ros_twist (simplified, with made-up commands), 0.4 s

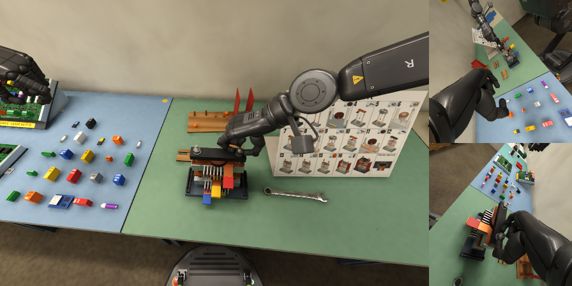R 355 -62 201, 0 0 -100, 23 97 0, 11, tips 18 28 106, 18 66 108, 7 44 74, -9 40 65, -21 39 59. L 405 403 317, 0 0 -100, 0 100 0, 17, tips 17 -25 106, 17 -69 108, 6 -44 74, -10 -40 66, -21 -39 60. Base. Head 0 48. Camera 103 2 564, 62 0 -79, 0 -100 0

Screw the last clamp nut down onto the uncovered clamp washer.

right_twist: {linear: {x: -0.001, y: 0.003, z: -0.004}, angular: {x: -0.02, y: 0.00, z: 1.45}}
right_gripper: {position: 0.012}
right_thumb: {thumb_x: 0.000, thumb_y: 0.000, thumb_z: 0.000}
right_index: {index_x: 0.000, index_y: 0.000, index_z: 0.000}
right_middle: {middle_x: 0.000, middle_y: 0.000, middle_z: 0.000}
right_ring: {ring_x: 0.000, ring_y: -0.001, ring_z: 0.002}
right_little: {little_x: 0.000, little_y: 0.000, little_z: 0.000}
left_twist: {linear: {x: -0.001, y: 0.000, z: 0.000}, angular: {x: 0.00, y: 0.00, z: 0.00}}
left_gripper: {position: 0.017}
left_thumb: {thumb_x: 0.000, thumb_y: 0.000, thumb_z: 0.000}
left_index: {index_x: 0.000, index_y: 0.000, index_z: 0.000}
left_middle: {middle_x: 0.000, middle_y: 0.000, middle_z: 0.000}
left_ring: {ring_x: 0.000, ring_y: 0.000, ring_z: 0.000}
left_little: {little_x: 0.000, little_y: 0.000, little_z: 0.000}
cmd_vel: {linear: {x: 0.000, y: 0.000}, angular: {z: 0.000}}
head: {pan: 0.00, tilt: 0.00}
